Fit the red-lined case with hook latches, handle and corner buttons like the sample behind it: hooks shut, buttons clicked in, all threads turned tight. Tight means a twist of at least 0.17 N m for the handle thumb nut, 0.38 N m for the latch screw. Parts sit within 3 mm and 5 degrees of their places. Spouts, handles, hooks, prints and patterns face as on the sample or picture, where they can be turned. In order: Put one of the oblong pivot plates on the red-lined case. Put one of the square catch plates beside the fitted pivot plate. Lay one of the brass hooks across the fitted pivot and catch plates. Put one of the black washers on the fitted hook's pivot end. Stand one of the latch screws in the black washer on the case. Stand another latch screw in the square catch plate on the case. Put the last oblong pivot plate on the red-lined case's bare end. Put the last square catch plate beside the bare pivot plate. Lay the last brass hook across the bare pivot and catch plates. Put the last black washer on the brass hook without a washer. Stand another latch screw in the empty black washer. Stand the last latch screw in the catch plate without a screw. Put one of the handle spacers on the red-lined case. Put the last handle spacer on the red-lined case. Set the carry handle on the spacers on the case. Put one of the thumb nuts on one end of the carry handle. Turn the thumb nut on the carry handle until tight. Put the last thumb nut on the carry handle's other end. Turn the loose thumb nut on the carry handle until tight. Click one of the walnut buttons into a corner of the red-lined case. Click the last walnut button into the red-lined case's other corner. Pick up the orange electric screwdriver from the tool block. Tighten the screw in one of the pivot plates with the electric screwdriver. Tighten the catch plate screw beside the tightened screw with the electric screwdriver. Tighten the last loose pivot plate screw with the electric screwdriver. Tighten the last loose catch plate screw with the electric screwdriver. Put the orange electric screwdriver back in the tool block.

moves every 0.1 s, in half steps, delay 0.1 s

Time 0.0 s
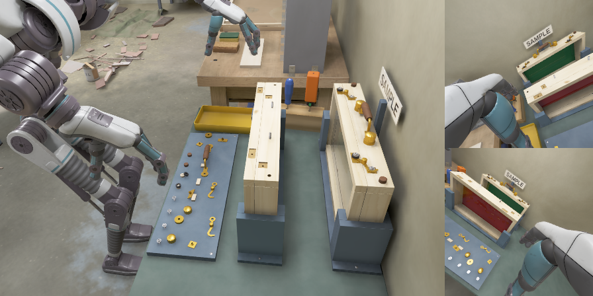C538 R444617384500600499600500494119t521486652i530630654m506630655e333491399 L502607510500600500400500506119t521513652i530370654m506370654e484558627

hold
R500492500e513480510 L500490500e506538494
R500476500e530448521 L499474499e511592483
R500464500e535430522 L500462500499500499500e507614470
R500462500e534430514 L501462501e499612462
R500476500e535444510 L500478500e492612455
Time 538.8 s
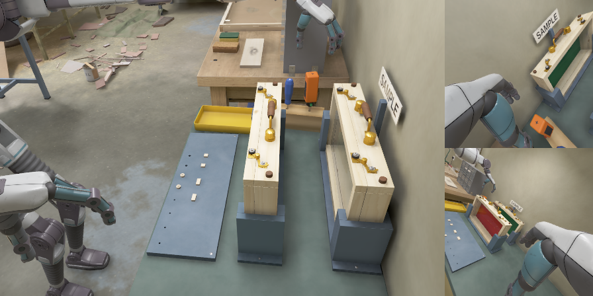C538 R429608340528596510590470532119t521486652i530630654m506630655e280555321 L573618536505600505414501551089t521497654i530387655m505387654e439570563

hold
hold
hold
hold
hold
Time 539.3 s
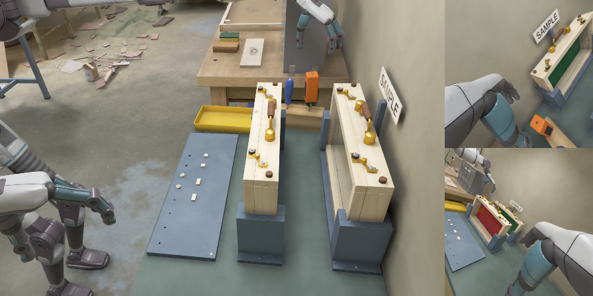C538 R429608340528596510590470532119t521486652i530630654m506630655e280555321 L573619536505600505414501551089t521497654i530387655m505387654e439570563

done
